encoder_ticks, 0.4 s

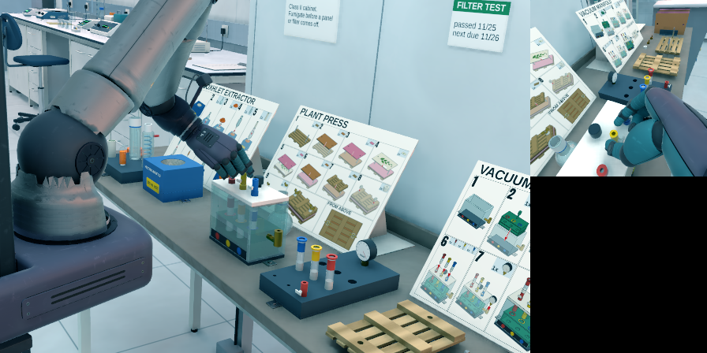R joints -6 47 38 100 96 -81 16, 567 127 966, 66 -7 -75, -11 -99 -1, 12, tips 15 28 124, 15 66 126, 6 44 70, -10 40 62, -22 40 55. Torso joints 700. Base. Camera -375 -707 1340, 74 61 -29, 65 -76 7
1977,2582,2480,3187,3142,1121,2228,12,15,28,124,15,66,126,6,44,70,-10,40,62,-22,40,55,700,0,0,2048

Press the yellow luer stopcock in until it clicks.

1953,2586,2487,3154,3158,1098,2212,11,16,28,124,15,65,126,6,44,73,-10,40,64,-21,39,59,700,0,0,2048
